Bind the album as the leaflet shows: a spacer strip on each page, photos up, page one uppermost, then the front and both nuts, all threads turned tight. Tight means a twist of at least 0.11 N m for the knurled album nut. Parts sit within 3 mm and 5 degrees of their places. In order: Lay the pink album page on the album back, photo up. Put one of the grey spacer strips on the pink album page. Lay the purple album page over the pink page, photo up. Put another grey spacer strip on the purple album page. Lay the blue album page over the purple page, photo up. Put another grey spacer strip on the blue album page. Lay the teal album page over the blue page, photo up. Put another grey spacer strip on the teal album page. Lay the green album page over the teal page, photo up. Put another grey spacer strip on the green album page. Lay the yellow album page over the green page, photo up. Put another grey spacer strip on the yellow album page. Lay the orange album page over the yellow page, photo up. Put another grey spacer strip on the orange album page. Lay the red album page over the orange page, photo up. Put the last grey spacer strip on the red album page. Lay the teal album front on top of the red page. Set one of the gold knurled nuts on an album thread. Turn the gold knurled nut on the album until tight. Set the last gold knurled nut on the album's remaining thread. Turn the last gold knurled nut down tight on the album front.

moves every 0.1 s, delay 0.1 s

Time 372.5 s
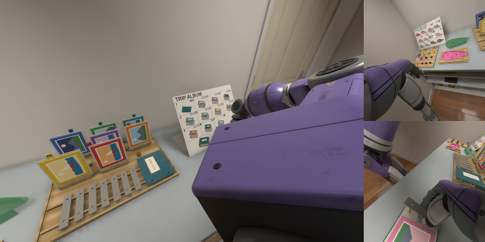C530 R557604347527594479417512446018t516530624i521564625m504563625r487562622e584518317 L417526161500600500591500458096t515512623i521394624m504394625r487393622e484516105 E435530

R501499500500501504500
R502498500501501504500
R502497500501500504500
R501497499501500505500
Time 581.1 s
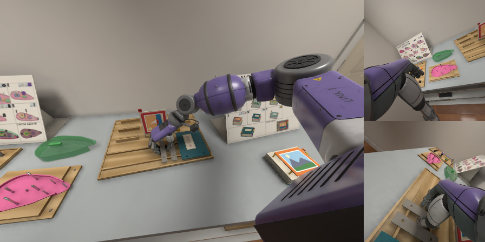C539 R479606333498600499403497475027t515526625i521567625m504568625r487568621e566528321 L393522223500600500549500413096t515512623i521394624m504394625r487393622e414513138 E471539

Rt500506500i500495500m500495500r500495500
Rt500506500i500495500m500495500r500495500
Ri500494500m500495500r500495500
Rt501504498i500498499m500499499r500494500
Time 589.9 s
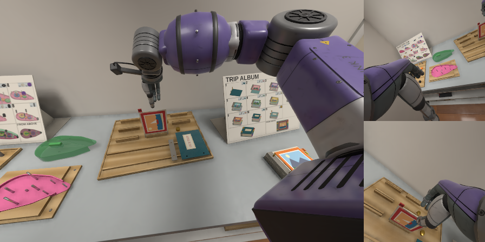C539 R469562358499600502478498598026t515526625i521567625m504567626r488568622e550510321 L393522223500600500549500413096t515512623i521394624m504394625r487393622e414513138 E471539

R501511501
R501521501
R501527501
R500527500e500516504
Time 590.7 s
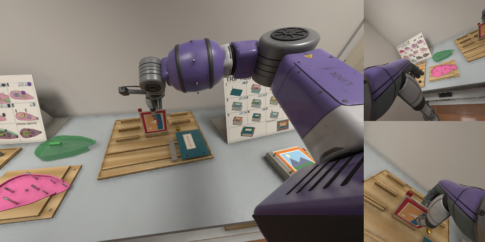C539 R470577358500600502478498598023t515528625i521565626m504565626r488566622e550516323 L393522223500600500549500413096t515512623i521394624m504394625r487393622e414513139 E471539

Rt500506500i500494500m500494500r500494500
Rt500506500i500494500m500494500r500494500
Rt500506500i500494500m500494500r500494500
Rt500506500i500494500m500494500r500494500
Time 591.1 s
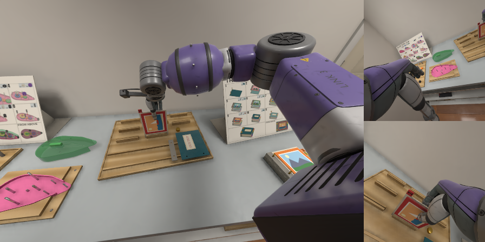C539 R470579358500600502478498598008t515535625i521558626m504558626r488558622e550518323 L393523223500600500549500413096t515512623i521394624m504394625r487393622e414513138 E471539

Rt500506500i500494500m500494500r500494500
Rt500504499i500498499m500498499r500493500
Rt501510496i500495498m501497498r500497499
Rt501517493i499492496m501496497r501496498
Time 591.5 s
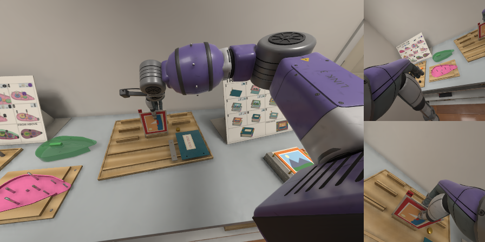C539 R470578358500600502478498598002t515537626i521554626m504554626r487553623e550518323 L393523223500600500549500413096t515512623i521394624m504394625r487393622e414513138 E471539

Rt502519492i499491496m501495497r501495498
Rt502519492i499490496m500494497r501496498
R500498500t502519493
R500489500r501495498
R502478499r500496498
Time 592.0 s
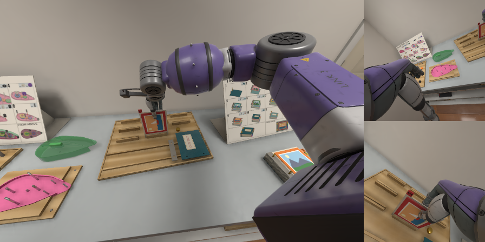C539 R470578358500600502478498597000t515539624i521554625m504554625r488554622e550518323 L393523223500600500549500413096t515512623i521394624m504394625r487393622e414513138 E471539

R510474497498503501500
R522479496495506503500
R540487492491509506500
R556494488488512509500
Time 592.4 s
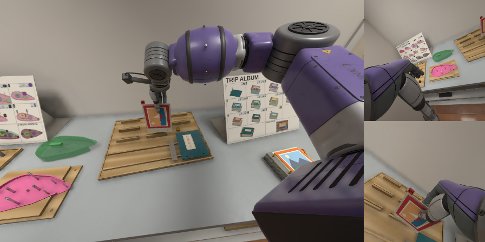C539 R477569357496600497484502599000t516539625i521555626m504553625r487552621e555514322 L393523223500600500549500413096t515512623i521394624m504394625r487393622e414513138 E471539

R564497486486514510500e565513480
R566498486485515510500e564518474
R566498486485515510500e561520468
R568498485484515510500e558522462
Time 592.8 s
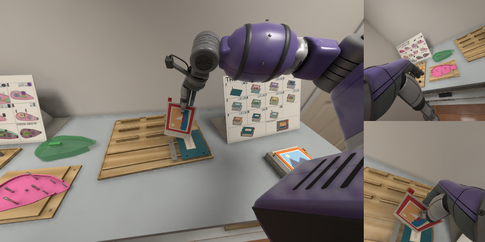C539 R503566350478596480503521598000t516539625i521555626m504553625r487551621e582518313 L393522223500600500549500413096t515512623i521394624m504394625r487393622e414513138 E471539

R568499484484515510500t500518493i500489495r501499500
R567499484485515510500
R569499484485515510500
R568499484485515510500
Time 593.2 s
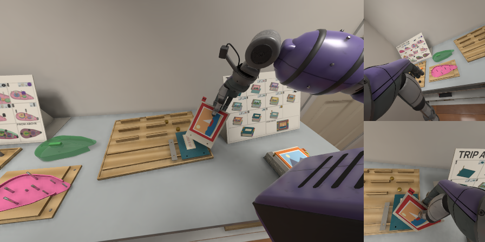C539 R532565343458585467519543588000t516539625i522555625m504553625r488552622e605528295 L393522223500600500549500413096t515512623i521394624m504394625r487393622e414513138 E471539

R568499484484515510500
R567499484484514510500e518522459
R567500484485514510500e513517463
R567500484485515510500e509515468
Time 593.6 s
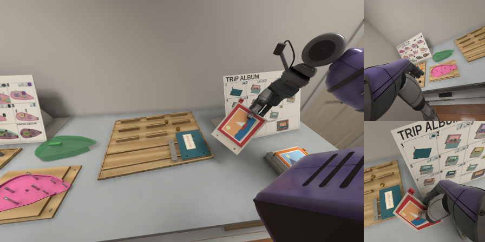C539 R560564335438568462528565570000t516539625i522555625m504553625r488552622e616540275 L393522223500600500549500413096t515512623i521394624m504394625r487393622e414513139 E471539

R568500483485515510500e506512474
R568500483485515510500e505504478
R566501483485514510500e506488481
R567503482484515510500e505483486
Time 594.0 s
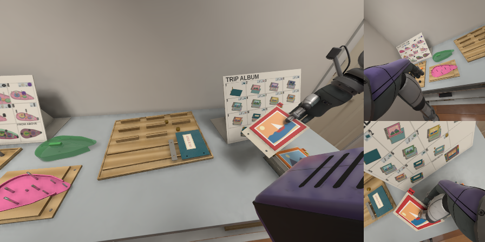C539 R588563329420549466530583548000t516539625i522555625m504553625r488552622e620545263 L393522223500600500549500413096t515512623i521394624m504394625r487393622e414513138 E471539

R565513483485514510500e503484494
R557527485487513509500e501490501
R541542489491509506500
R526550493494506503500
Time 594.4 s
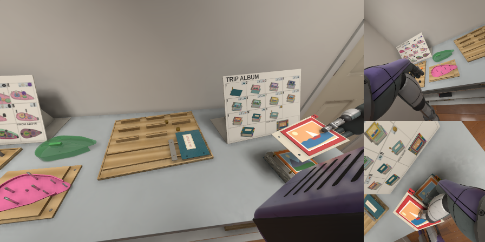C539 R613570322408529475524594524000t516539625i522555625m504553625r488552622e621539260 L393522223500600500549500413096t515512623i521394624m504394625r487393622e414513139 E471539

R512544497
R504530499
R501515500
R500505500
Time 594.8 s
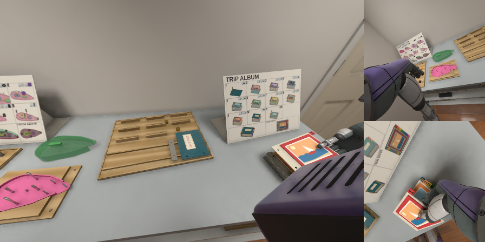C539 R618587321406527477522595520000t516539625i522555625m504553625r488552622e620542262 L393522223500600500549500413096t515512623i521394624m504394625r487393622e414513138 E471539

hold
hold
R501503500499501499500
R501506500498502498500
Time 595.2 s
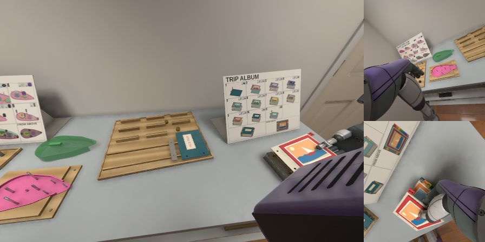C539 R618587321407527477523595519000t516539625i522555625m504553625r488552622e620543262 L393522223500600500549500413096t515512623i521394624m504394625r487393622e414513139 E471539

R500506501
R500505500
R500504500
R500503500
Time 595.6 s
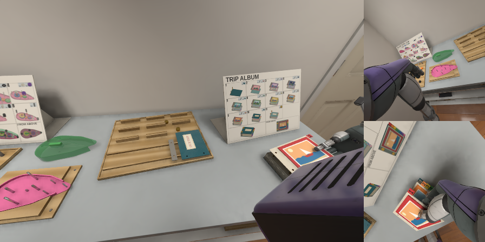C539 R618590321407528478525595518000t516539625i522555625m504553625r488552622e620543262 L393522223500600500549500413096t515512623i521394624m504394625r487393622e414513139 E471539

R500504500
R500505500
R499505500
R499504500
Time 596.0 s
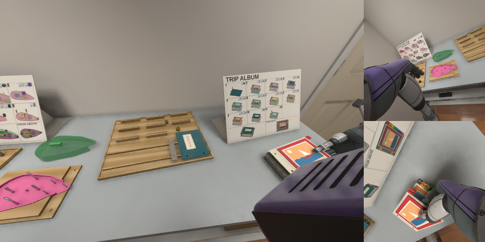C539 R618592321407528478525595518000t516539625i522555625m504553625r488552622e620544262 L393522223500600500549500413096t515512623i521394624m504394625r487393622e414513139 E471539

R500503500499500500500
hold
hold
hold
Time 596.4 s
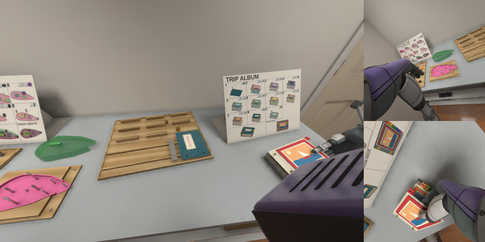C539 R618593321407528478525595517000t516539625i522555625m504553625r488552622e620544263 L393522223500600500549500413096t515512623i521394624m504394625r487393622e414513138 E471539

R499500500495501496500t500509497i499494498m500498499
R499500501491503493500t499500500i500499500m500499500r500499500
R499500501495502490500t500499500i500501500m500501500r500501500
R498499500500501488500t500499500i500502500m500502500r500502500e504493487
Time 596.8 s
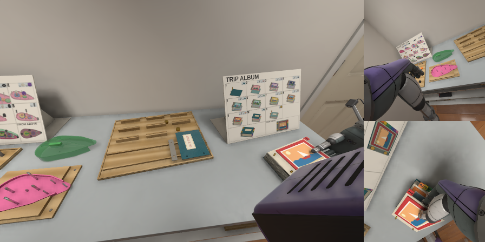C539 R618593321408533478532594509002t516537625i522555625m504554626r488553622e620542263 L393522223500600500549500413096t515512623i521394624m504394625r487393622e414513138 E471539

R497495499503500486500t500499500i500503500m500503500r500503500
R496492499504500484500t500498500i500503500m500503500r500503500
R497494499505500481500t500492499i500508500m500508500r500510499
R498498499505500480500t500488499i500513500m500513500r500511499e502501481
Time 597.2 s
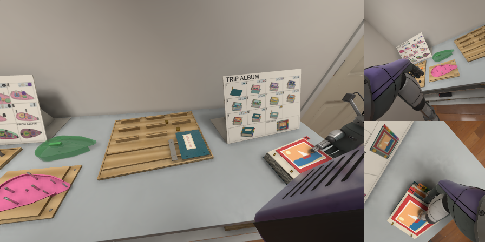C539 R617591321418554480553584513007t516535625i522558625m504557625r488556622e621540256 L393522223500600500549500413096t515512623i521394624m504394625r487393622e414513139 E471539

R498501500505500480500t499485500i499515500m500514500r500513500
R499503500505500480500m500511500r500511500e500507486 Le499501500
R504507501505500481500r500508500e499509489 Le502497498
R508511503505500481500e499506491
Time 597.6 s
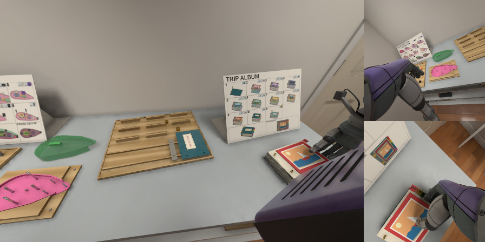C539 R617593321439578485575563519038t515520625i521574625m504573625r488572622e622540248 L393522223500600500549500413096t515512623i521394624m504394625r487393622e414514139 E471539

R512510503504500481500
R514506503504500482500e500501497
R515503503504500483500e499508497
R513498503504500485500
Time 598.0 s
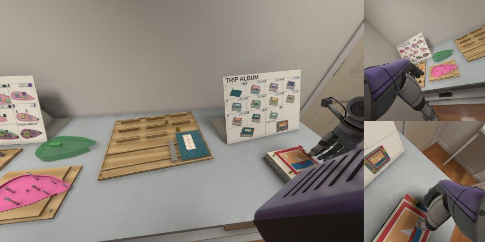C539 R624597323463592491590538522040t515519625i521574625m504574625r488575622e622542246 L393523223500600500549500413096t515512623i521394624m504394625r487393622e415513138 E471539

R509490502503501486500
R505484501503499488500t500506500i500497500m500497500r500497500
R502485501503493493500t500507500i500495500m500495500r500495500
R500488500502486497500i500495500m500495500r500495500e499505490
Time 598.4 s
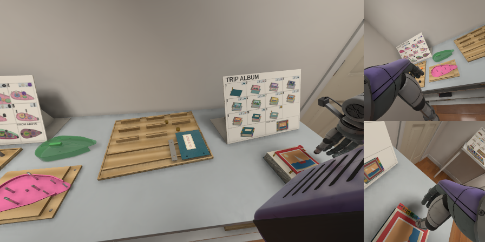C539 R628593324481598496595519525036t515522625i521573625m504573625r488573622e622543244 L393523223500600500549500413096t515512623i521394624m504394625r487393622e414513138 E471539

R495488500502478498500t500502500i500498500m500498500r500496500e498509486
R489485501503471498500t501506498i500497499m500498499e497509484
R480486502504468498500t500500499i500498500m500498500e498503483
R471489503504466498500t500499500
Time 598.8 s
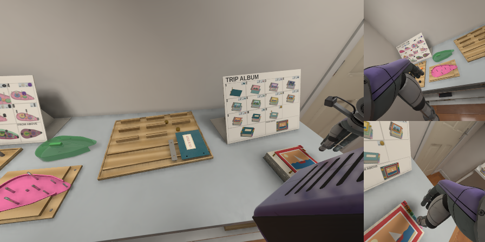C539 R625587324487599494580514558025t515529624i521568625m504569625r488568622e621546239 L393523223500600500549500413096t515512623i521394624m504394625r487393622e414513138 E471539

R459494503504466498500
R449497504504466498500
R441501505504466498500
R438503505504467498500
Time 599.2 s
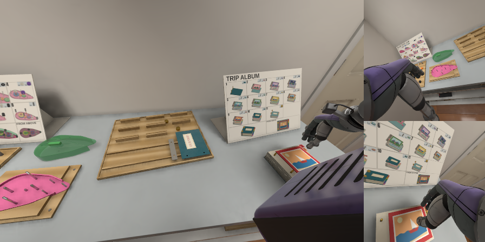C539 R606583325494600495542507591027t515526624i521568625m504567625r488568622e620545234 L393521223500600500549500413096t515512623i521394624m504394625r487393622e414513139 E471539

R437503505503467499500e502497513
R436503505503466500500
R437503505502466500500
R437503505502466500500
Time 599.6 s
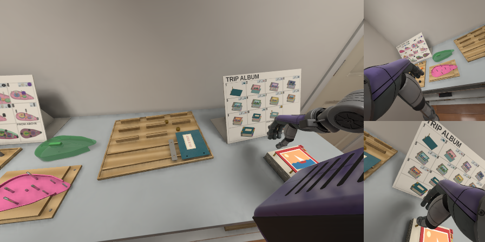C539 R579585328499600498493502600027t515526624i521568625m504567625r488568622e621546239 L393522223500600500549500413096t515512623i521394624m504394625r487393622e414513138 E471539

R437502505502466500500
R437502505502466501500
R437502505501466501500e494486552
R438503506500466501500
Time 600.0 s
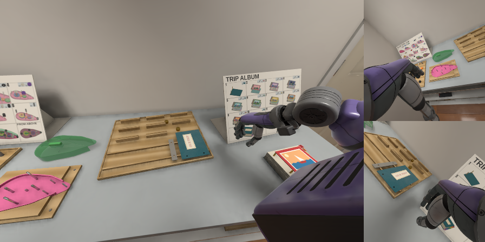C539 R552586330500600501445499583027t515526624i521568625m504567625r488568622e621544256 L393522223500600500549500413096t515512623i521394624m504394625r487393622e414513138 E471539

R437503506500466501500
R437503506500466501500
R437502505500466501500
R437502506500466501500
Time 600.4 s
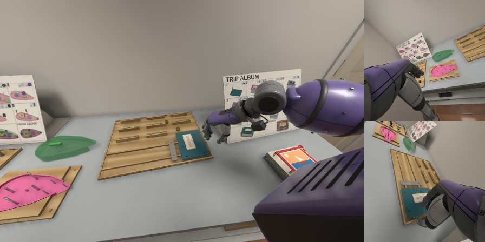C539 R525587332499600501411499545027t515526624i521568625m504567625r488568622e614536282 L393522223500600500549500413096t515512623i521394624m504394625r487393622e414513138 E471539

R437502506500466501500e452481559
R440504506500467502500e447488551 Le499502500
R447508505500471502500
R456515503500477501500e453494532
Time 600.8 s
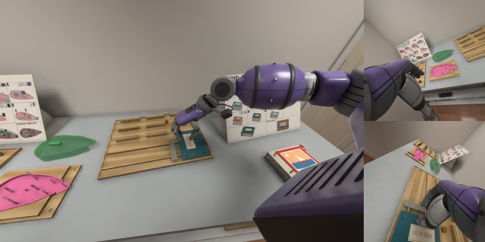C539 R499588334497600500400497497027t515526624i521568625m504567625r488568622e594528307 L393522223500600500549500413096t515512623i521394624m504394625r487393622e414513139 E471539

R473521502501486501500
R489521502501494501500
R498514501
R500505500e498498501
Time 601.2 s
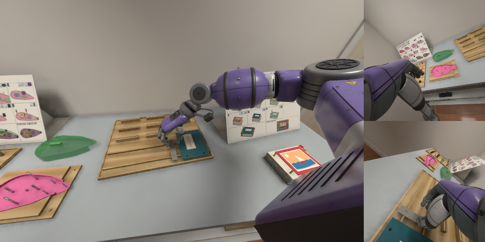C539 R489597335497600499402497478027t515526624i521568625m504567625r488568622e579528316 L393522223500600500549500413096t515512623i521394624m504394625r487393622e414513139 E471539

hold
hold
R500511500
R500521500500500499500
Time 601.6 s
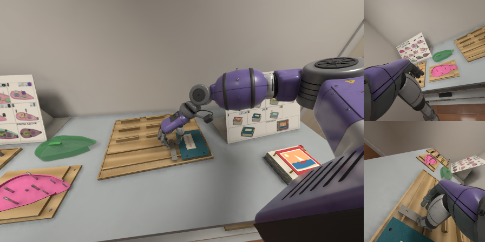C539 R489597335496600500402497478027t515526624i521568625m504567625r488568622e578528317 L393522223500600500549500413096t515512623i521394624m504394625r487393622e414513139 E471539

R500522500e494504503
R500515500e493500503
R498510500
R497506500t500503500i500497500m500497500r500497500
